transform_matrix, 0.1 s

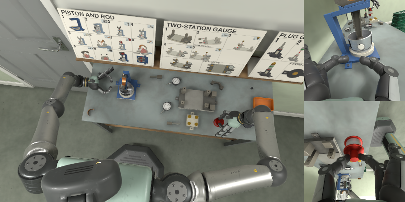R 424 -521 111, 1 42 -91, -100 0 -1, 15, tips 0 -17 144, 23 84 142, 0 15 145, -23 84 142. L 592 157 58, 8 -98 -18, -96 -2 -29, 22, tips 0 21 129, 23 -103 129, 0 -19 131, -23 -99 132. Base. Camera 165 -145 1307, 27 3 -96, 12 -99 0
right matrix: 0.002 -1.000 0.010 0.424 -0.908 0.002 0.418 -0.521 -0.418 -0.010 -0.908 0.111; gripper: 0.015; thumb: 0.000 -0.017 0.144; index: 0.023 0.084 0.142; middle: 0.000 0.015 0.145; ring: -0.023 0.084 0.142
left matrix: -0.277 -0.958 0.079 0.592 -0.198 -0.023 -0.980 0.157 0.940 -0.287 -0.183 0.058; gripper: 0.022; thumb: 0.000 0.021 0.129; index: 0.023 -0.103 0.129; middle: 0.000 -0.019 0.131; ring: -0.023 -0.099 0.132
base: 0.000 0.000 0.000

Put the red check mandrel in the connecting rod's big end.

right matrix: 0.002 -1.000 0.007 0.424 -0.907 0.001 0.420 -0.523 -0.420 -0.007 -0.907 0.123; gripper: 0.000; thumb: 0.000 0.007 0.132; index: 0.023 0.081 0.144; middle: 0.000 -0.020 0.125; ring: -0.023 0.081 0.144
left thumb: 0.000 0.020 0.129; ring: -0.023 -0.102 0.129
